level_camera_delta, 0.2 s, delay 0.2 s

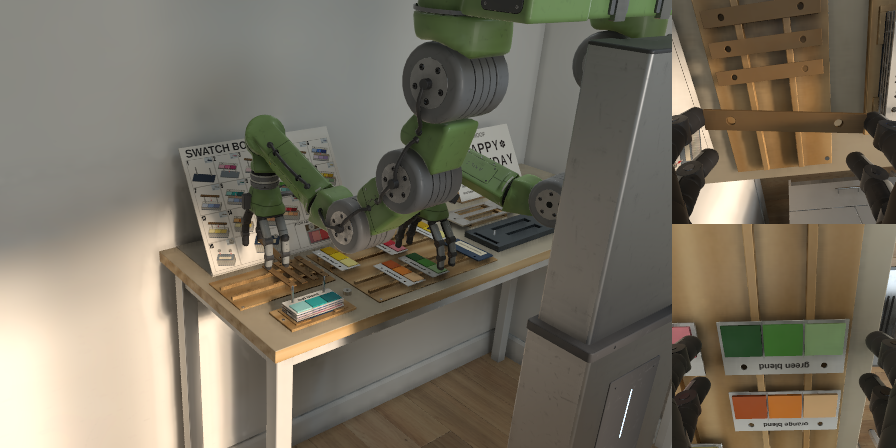R 238 667 1436, 0 100 0, 61 0 -79, 125, tips 18 -70 147, 18 70 147, -18 70 147, -18 -70 147. L -128 621 1315, 0 100 1, 49 1 -87, 117, tips 18 67 146, 18 -66 146, -18 -62 148, -18 61 147. Base. Camera 711, 2 39 92, 100 -4 0

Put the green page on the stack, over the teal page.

R500500500500500500499i500500500m500500500r500501500 L526499481499548500485t500495501i500507502m500503501r500497501 B500500500
